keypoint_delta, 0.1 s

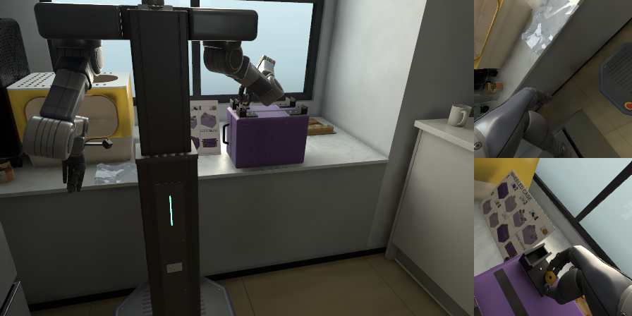R 56 427 1644, -2 100 -2, -63 0 77, 23, tips 15 27 124, 24 65 126, 6 65 125, -10 40 66, -21 39 59. L -548 579 983, -13 86 -49, 28 -44 -85, 96, tips 15 12 123, 21 -106 124, 4 -106 125, -13 -107 122, -28 -104 102. Base. Camera 1392, 1 41 91, 100 -3 0

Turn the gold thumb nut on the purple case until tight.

R499502499488500511512500491t501506499i499497499m500498500r500500500l500500499 L500500500 B500500500
